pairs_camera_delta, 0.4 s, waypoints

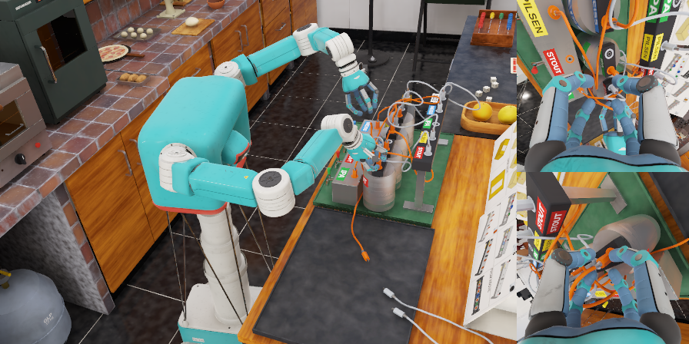R 356 -36 1567, 65 41 64, -74 17 65, 28, tips 0 -22 123, 20 0 123, 0 20 123, -21 0 122. L 344 -201 1654, 45 86 26, 89 -46 0, 35, tips 0 25 123, 24 0 123, 0 -24 123, -25 0 123. Base. Camera 1138, -11 -80 -59

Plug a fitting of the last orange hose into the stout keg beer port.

R: position x=+0 y=-2 z=-1 rotation rx=+0.0 ry=+0.0 rz=-0.1 grip=-2 thumb thumb_x=+0 thumb_y=+4 thumb_z=+0 index index_x=-2 index_y=+0 index_z=+0 middle middle_x=+0 middle_y=-1 middle_z=+0 ring ring_x=-1 ring_y=+0 ring_z=+1 | L: position x=+0 y=+0 z=+0 grip=+1 thumb thumb_x=+0 thumb_y=+0 thumb_z=+0 index index_x=+0 index_y=+0 index_z=+0 middle middle_x=+0 middle_y=+0 middle_z=+0 | base forward=+0 left=+0 turn_left=+0.0
